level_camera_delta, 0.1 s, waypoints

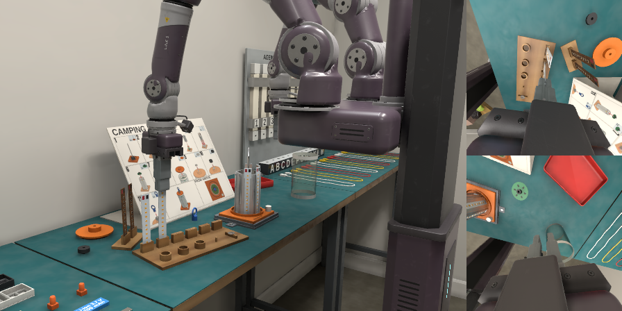R 154 190 1443, 1 100 -1, 9 1 100, 14. L -160 249 969, -1 100 0, -71 0 71, 0. Base. Camera 407, 0 18 98, 100 -2 0

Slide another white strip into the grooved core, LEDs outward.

R501500500501501500500 L501475502500500500500 B500500500
